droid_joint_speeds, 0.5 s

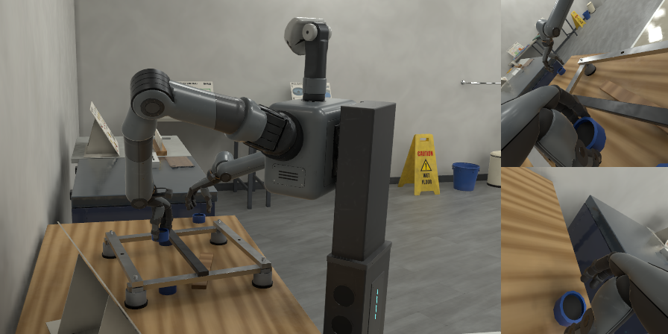R joints 38 56 -58 78 45 -38 40, 674 -327 57, 0 0 -100, 100 5 0, 70, tips 17 4 124, 27 90 125, 6 90 125, -16 90 121. L joints 105 78 -147 118 -1 16 68, 443 183 147, 0 0 -100, -28 96 0, 45, tips 17 -15 124, 26 -76 125, 6 -77 125, -15 -69 121. Torso joints 734. Base. Camera -601 1421 712, 50 -84 -22, -86 -52 3

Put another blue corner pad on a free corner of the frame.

[-0.02, -0.07, -0.02, -0.11, -0.03, 0.06, -0.01, 0.30, 0.000, 0.007, 0.000, 0.000, -0.003, 0.000, 0.000, -0.006, 0.000, 0.000, -0.006, 0.000, 0.01, 0.00, 0.00, 0.00, 0.00, 0.00, 0.00, 0.69, 0.000, -0.002, 0.001, 0.000, 0.000, 0.000, 0.000, 0.000, 0.000, 0.000, 0.000, 0.000, 0.000, 0.000, 0.000, 0.000]
